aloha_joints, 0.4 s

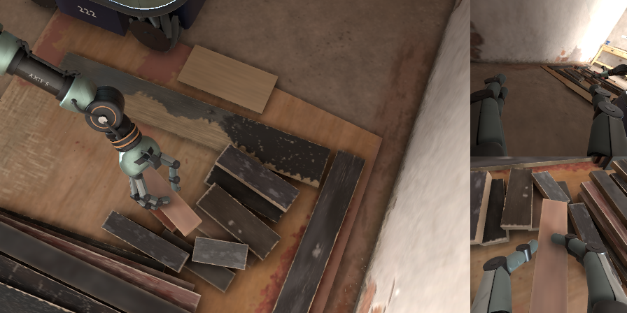R joints -34 48 94 1 -28 143, 375 -545 81, 61 -30 -73, -30 -94 13, 30, tips 0 -24 144, 12 12 142, -12 34 147. L joints -20 34 82 136 -60 -9, 408 271 176, 59 -81 -7, -75 -57 32, 126, tips 0 75 145, 12 -74 147, -12 -74 147. Torso joints 67. Camera 584 -749 1085, -10 32 -94, 92 39 3
[-0.356, 0.592, 1.432, 2.378, -1.052, -0.161, 1.00, 0.000, 0.075, 0.145, 0.012, -0.074, 0.147, -0.012, -0.074, 0.147, -0.595, 0.834, 1.648, 0.026, -0.488, 2.490, 0.24, 0.000, -0.024, 0.144, 0.012, 0.012, 0.142, -0.012, 0.034, 0.147, 0.067]

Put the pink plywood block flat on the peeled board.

[-0.356, 0.591, 1.432, 2.378, -1.052, -0.160, 1.00, 0.000, 0.075, 0.145, 0.012, -0.074, 0.147, -0.012, -0.074, 0.147, -0.722, 0.806, 1.898, 0.002, -0.524, 2.330, 0.12, 0.000, -0.012, 0.141, 0.012, 0.015, 0.143, -0.012, 0.012, 0.142, 0.067]
